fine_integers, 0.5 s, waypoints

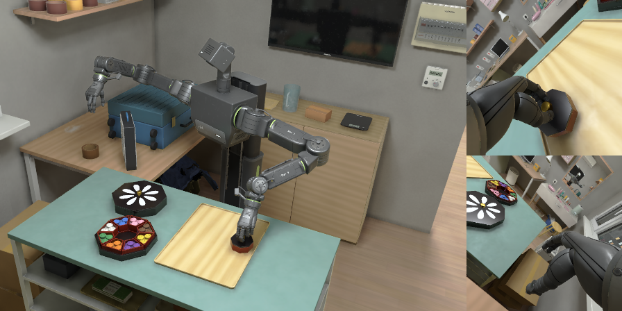R 452 -400 302, 1 0 -100, 91 42 0, 70, tips 13 -2 105, 20 80 105, 5 81 106, -8 34 55, -18 33 50. L 394 470 50, 0 0 -100, -92 -39 0, 14, tips 13 -27 104, 19 -54 105, 5 -54 105, -8 -34 52, -17 -33 48. Base. Camera 1449 1347 1143, -65 -59 -48, -69 72 6
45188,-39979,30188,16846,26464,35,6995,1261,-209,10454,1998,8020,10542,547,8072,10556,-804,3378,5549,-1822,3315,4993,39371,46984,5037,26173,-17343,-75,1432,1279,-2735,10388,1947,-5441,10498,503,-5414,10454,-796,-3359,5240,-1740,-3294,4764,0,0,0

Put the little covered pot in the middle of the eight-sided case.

45165,-39977,30202,16844,26460,44,6976,1227,-185,10457,1994,8038,10539,543,8090,10556,-805,3374,5523,-1813,3315,5002,41172,45096,10180,25917,-17733,-69,0,1363,-3575,10128,1932,-4809,10336,497,-4834,10313,-790,-3349,4897,-1750,-3349,4407,-3,9,0
